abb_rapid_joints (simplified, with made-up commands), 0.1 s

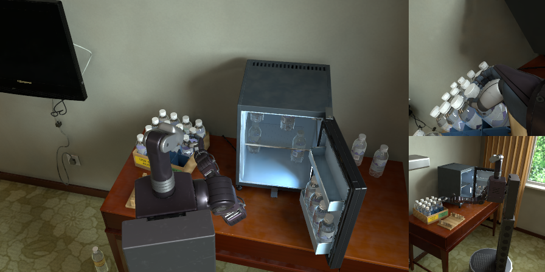R joints 21 16 -19 81 -9 -13 116, 650 -115 174, 68 72 -11, 73 -69 0, 24, tips 12 20 104, 20 58 105, 5 56 105, -8 36 47, -18 35 42. Torso joints 700. Base. Camera -759 -31 1425, 75 -9 -66, -15 -99 -3
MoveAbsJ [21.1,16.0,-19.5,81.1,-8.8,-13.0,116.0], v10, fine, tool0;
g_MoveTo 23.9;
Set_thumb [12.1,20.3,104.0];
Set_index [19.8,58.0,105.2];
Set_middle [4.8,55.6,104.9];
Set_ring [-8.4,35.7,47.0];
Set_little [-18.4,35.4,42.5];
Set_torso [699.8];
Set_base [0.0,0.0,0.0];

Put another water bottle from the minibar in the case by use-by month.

MoveAbsJ [20.7,15.2,-18.8,79.5,-9.5,-11.4,115.6], v80, fine, tool0;
g_MoveTo 9.2;
Set_thumb [15.9,39.5,98.7];
Set_index [18.8,48.2,102.8];
Set_middle [4.8,47.7,102.0];
Set_ring [-8.6,35.5,46.9];
Set_little [-18.1,35.4,42.4];
Set_base [0.0,0.1,0.0];
